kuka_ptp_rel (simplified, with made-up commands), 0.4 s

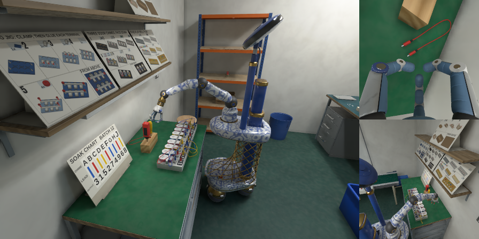R joints -27 50 -11 64 35 47 2, 683 313 111, 28 40 -87, 96 -7 27, 20, tips 0 -19 133, 16 9 133, -15 9 132. Torso joints 475. Base. Camera 78 1663 837, 24 -87 -43, -96 -27 0

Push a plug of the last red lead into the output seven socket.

PTP_REL {A1 1.72, A2 3.51, A3 1.57, A4 -1.63, A5 1.55, A6 -1.71, A7 -1.37}
